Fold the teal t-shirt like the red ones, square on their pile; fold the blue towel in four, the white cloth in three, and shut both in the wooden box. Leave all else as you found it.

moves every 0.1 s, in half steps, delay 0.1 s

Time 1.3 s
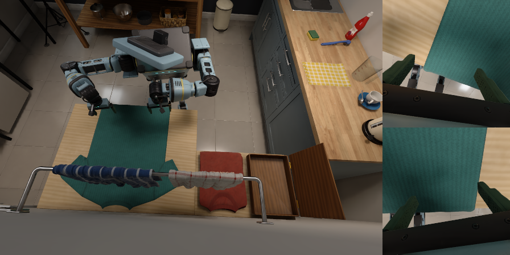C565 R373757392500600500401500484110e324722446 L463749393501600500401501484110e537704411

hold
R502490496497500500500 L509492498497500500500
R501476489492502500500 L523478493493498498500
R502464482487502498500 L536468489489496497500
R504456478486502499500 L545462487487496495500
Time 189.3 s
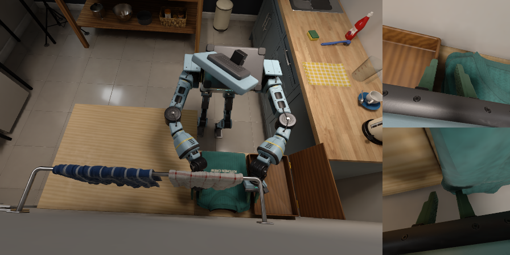C565 R519770264497569428600500496032e485726371 L596765261497570428400500504032e645720362

R489500502 L513498502
R489500502 L511498503
R491500502 L510498502
R494500503 L508498500
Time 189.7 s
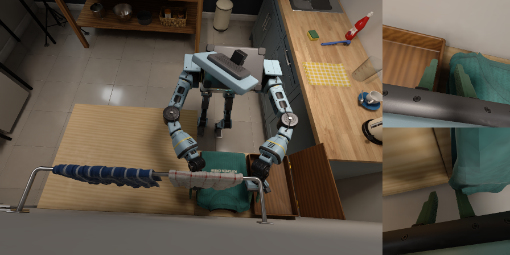C565 R517770264497569428600500496032e483726372 L599764261497570428400500504032e647719362

hold
hold
hold
hold
R496494514 L505494512
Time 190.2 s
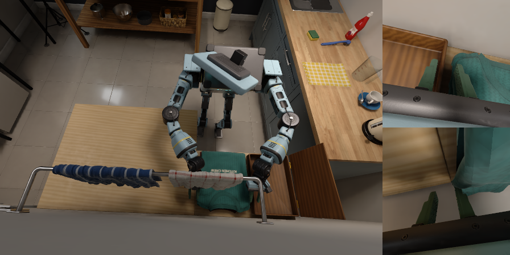C565 R516770265497569428600500496032e482726372 L600764261497570428400500504032e648719362

R493488531 L510486523
R492480542503500500500 L514478530499500499500
R495478545506500500500 L510476534
R502472547510500499500 L502474538506500500500
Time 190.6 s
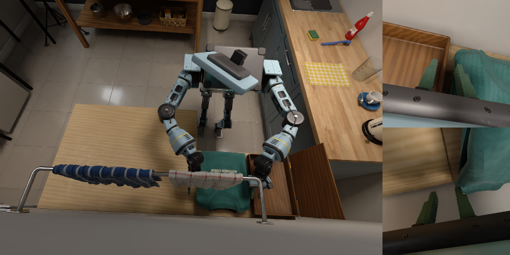C565 R515768270497570428600500496032e476725374 L602761265497569428400500504032e654717364

R509466549514500498503e486488505 L494472541511500501503e515470508
R519460550517500498500e491468505 L489464542514500501500
R521458553517500498500e494454505 L489462545516498499500
R524454554517500501500 L489462548517500498500
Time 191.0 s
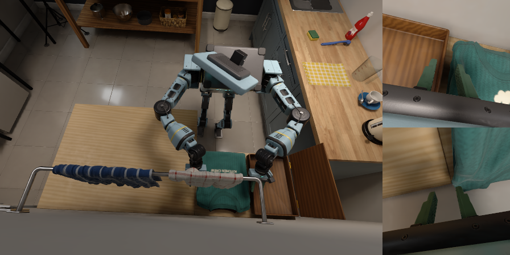C565 R517760281498576435600500496035e471720377 L601755274497574432400500504035e658711366

R526448549517500501500 L488452546516500499500
R524454551518500499500 L491462549521500500500
R525450548517500498504 L489460548524500500504
R525448548517500498500 L488458546524500500500e487466506
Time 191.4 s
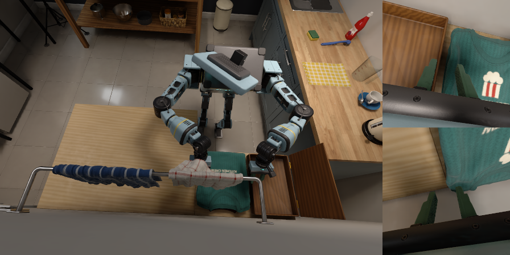C565 R523749293498584446600500496035e471712378 L599745286498583445400500504036e659705367

R525450545517500501500 L489458545524500500500
R522452542516500499500 L492460542523500498500
R521454538516500499500 L492464539523500498500
R520456534514500501500 L491464538521500500500
